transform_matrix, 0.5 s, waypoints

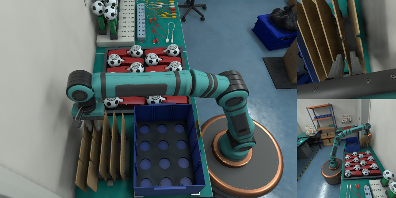R 832 172 235, -1 17 -98, 100 7 0, 20. Base. Camera 596 547 1014, 2 -55 -83, -100 -4 0
matrix: -0.072 0.997 -0.014 0.832 0.982 0.074 0.172 0.172 0.173 -0.002 -0.985 0.235; gripper: 0.020
base: 0.000 0.000 0.000

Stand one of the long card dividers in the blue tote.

matrix: -0.071 0.997 -0.012 0.832 0.983 0.072 0.171 0.172 0.172 0.000 -0.985 0.225; gripper: 0.000
